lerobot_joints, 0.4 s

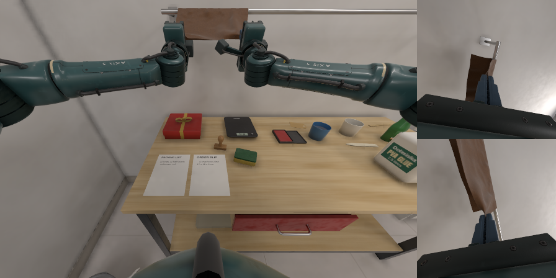R joints 108 31 -97 94 -4 -62 8, 669 -112 1205, 96 3 29, -29 0 96, 2. L joints 108 26 -98 92 -2 -67 7, 669 89 1203, 96 2 29, -29 -1 96, 2. Torso joints 276. Base. Head 0 38. Camera 115 0 1216, 79 0 -62, 0 -100 0
{"right_j1.pos": 108.0, "right_j2.pos": 31.2, "right_j3.pos": -97.5, "right_j4.pos": 94.2, "right_j5.pos": -3.5, "right_j6.pos": -61.6, "right_j7.pos": 8.1, "right_grip.pos": 2, "left_j1.pos": 108.3, "left_j2.pos": 26.1, "left_j3.pos": -97.9, "left_j4.pos": 91.8, "left_j5.pos": -1.9, "left_j6.pos": -66.6, "left_j7.pos": 7.1, "left_grip.pos": 2, "t1.pos": 275.6, "forward.pos": 0.0, "left.pos": 0.0, "turn_left.pos": 0.0, "pan.pos": -0.1, "tilt.pos": 38.0}

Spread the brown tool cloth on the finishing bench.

{"right_j1.pos": 113.0, "right_j2.pos": 34.6, "right_j3.pos": -95.3, "right_j4.pos": 103.0, "right_j5.pos": 10.5, "right_j6.pos": -66.3, "right_j7.pos": 0.1, "right_grip.pos": 3, "left_j1.pos": 112.4, "left_j2.pos": 29.0, "left_j3.pos": -94.4, "left_j4.pos": 100.4, "left_j5.pos": 11.1, "left_j6.pos": -72.0, "left_j7.pos": -0.1, "left_grip.pos": 3, "t1.pos": 275.6, "forward.pos": 0.0, "left.pos": -0.1, "turn_left.pos": 0.0, "pan.pos": -0.1, "tilt.pos": 38.0}
